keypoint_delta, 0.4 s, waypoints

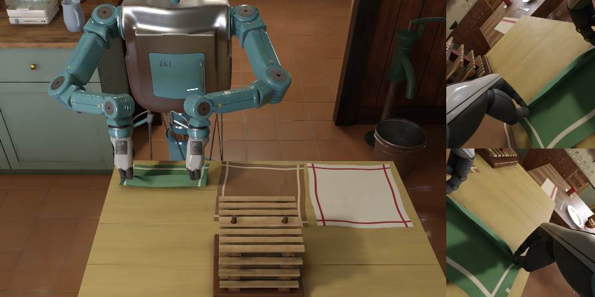R -281 936 1044, 0 97 25, 0 25 -97, 0, tips 14 40 123, 17 52 124, 7 45 63. L -84 936 1042, 0 97 25, 0 -25 97, 0, tips 15 -39 123, 17 -53 124, 7 -45 63. Base. Camera 1779, 0 62 78, 100 0 0

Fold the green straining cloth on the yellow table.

R499520466500494517500497518t502515494i503488495m500500500 L500520467501494515501497516t504474488i505523488m500501501 B500500500
